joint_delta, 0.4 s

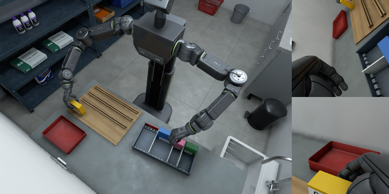R joints 56 56 -74 75 116 -32 0, 597 -261 105, -5 62 -78, 100 8 0, 27, tips 14 18 104, 18 58 105, 3 58 105, -11 56 103, -23 55 92. L joints 105 85 -114 101 -67 42 115, 504 395 216, 32 13 -94, -46 89 -4, 13, tips 13 -26 105, 18 -51 105, 3 -52 105, -11 -52 102, -23 -54 92. Torso joints 817. Base. Camera 900 395 1121, -50 -25 -83, -53 85 6

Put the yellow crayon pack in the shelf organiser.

R561535473582432491622486t499517496i499490498m500497499r500497500l500499500 L500501500500500500500499t500501500i500500500m500499500r500500500 B500500500
